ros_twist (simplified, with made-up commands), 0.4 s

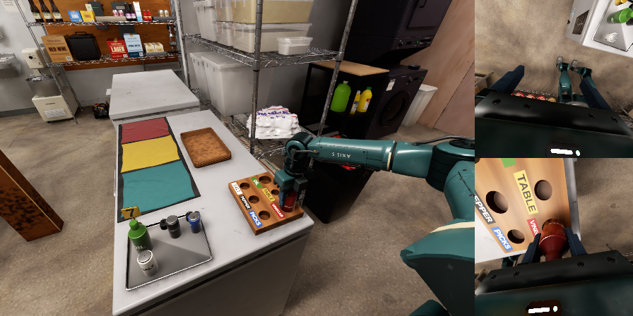R 467 -380 907, 0 -1 -100, 0 -100 1, 45. L 333 311 1184, 0 -1 -100, 1 -100 1, 110. Base. Head -24 36. Camera 110 -36 1407, 74 -33 -58, -41 -91 0

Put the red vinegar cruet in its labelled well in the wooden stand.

right_twist: {linear: {x: 0.000, y: 0.000, z: -0.010}, angular: {x: -0.01, y: -0.02, z: 0.00}}
right_gripper: {position: 0.038}
left_twist: {linear: {x: 0.000, y: 0.000, z: 0.000}, angular: {x: 0.00, y: 0.00, z: 0.00}}
left_gripper: {position: 0.110}
cmd_vel: {linear: {x: 0.000, y: 0.000}, angular: {z: 0.000}}
head: {pan: 0.00, tilt: 0.00}
